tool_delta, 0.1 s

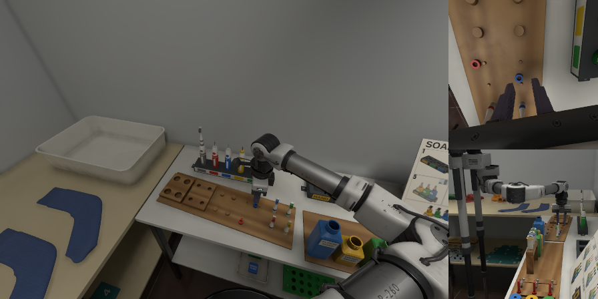R 116 563 407, 0 100 0, 16 0 99, 29. Base. Camera 1427, 0 65 76, 100 0 0

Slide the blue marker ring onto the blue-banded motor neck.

R497493518500500500500 B500500500
